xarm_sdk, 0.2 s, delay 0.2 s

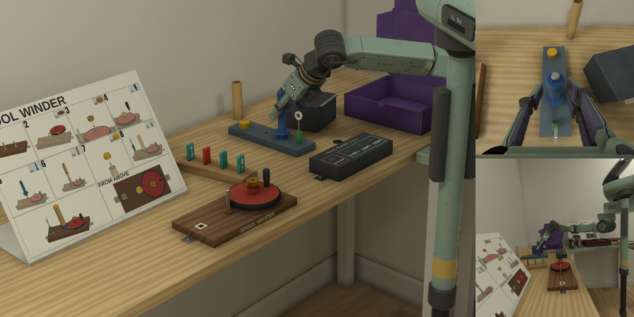R 730 319 96, 54 36 -76, 56 -83 0, 43. Base. Camera -1115 682 796, 91 -12 -40, -15 -99 -5
arm.set_servo_cartesian([730.3, 319.5, 95.7, 180.0, -40.2, 34.0])
arm.set_gripper_position(304)
base.move(0.0, 0.0, 0.0)

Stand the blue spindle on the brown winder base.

arm.set_servo_cartesian([733.2, 321.3, 92.1, 180.0, -40.4, 34.0])
arm.set_gripper_position(96)
